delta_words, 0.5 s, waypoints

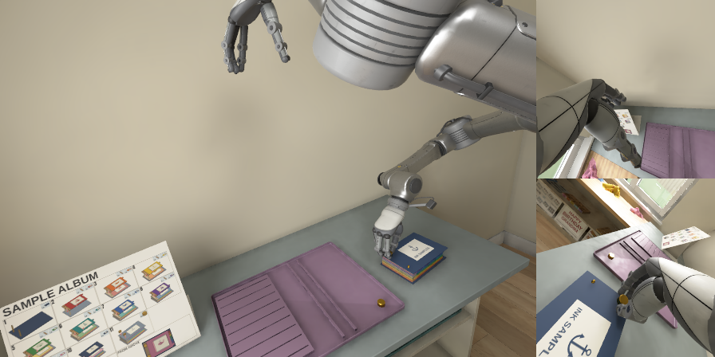R 295 627 707, -3 100 -1, -83 -3 -55, 17, tips 16 34 134, 26 66 135, 7 67 135, -11 47 60. L -12 -16 619, 0 100 0, 87 0 -49, 104, tips 9 10 133, 25 -112 135, 6 -113 135, -11 -113 131. Base. Camera 690, -7 38 92, 98 18 0

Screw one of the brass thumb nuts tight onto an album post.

R away 1 ccw 19 open 8t499496500i500505500m500505500r500500501 L right 0 tipaway 0 B500500500
